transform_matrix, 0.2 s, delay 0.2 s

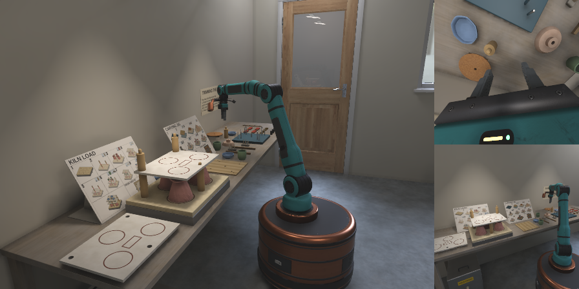R 498 -672 179, 2 1 -100, -21 98 1, 62. Base. Camera 533 1759 648, 1 -96 -27, -100 0 -3
matrix: -0.977 -0.213 0.016 0.498 -0.213 0.977 0.010 -0.672 -0.018 0.007 -1.000 0.179; gripper: 0.062
base: 0.000 0.000 0.000

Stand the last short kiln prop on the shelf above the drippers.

matrix: -0.977 -0.215 0.002 0.483 -0.215 0.977 0.004 -0.726 -0.002 0.004 -1.000 0.135
